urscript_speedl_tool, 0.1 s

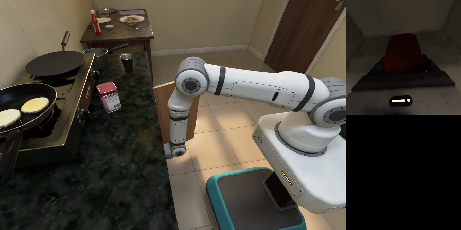R -175 737 427, -90 41 -16, -18 0 98, 97. Camera 910, 0 69 72, 100 -1 0

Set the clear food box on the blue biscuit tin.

speedl(in_tool([0.004, -0.005, 0.035, 0.00, 0.00, 0.00]), a=5)
rq_move(51)
